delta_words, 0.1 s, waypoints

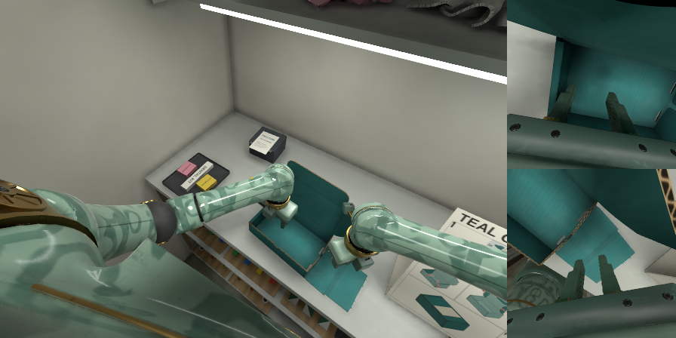R 231 609 197, -1 100 1, 96 0 26, 23. L 72 647 340, 6 100 5, 75 -2 -66, 48. Base. Camera 1551, 0 76 65, 100 0 0

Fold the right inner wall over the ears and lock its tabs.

R right 33 down 9 near 30 tipnear 1 cw 19 close 16 L down 37 near 1 tipaway 0 B500500500
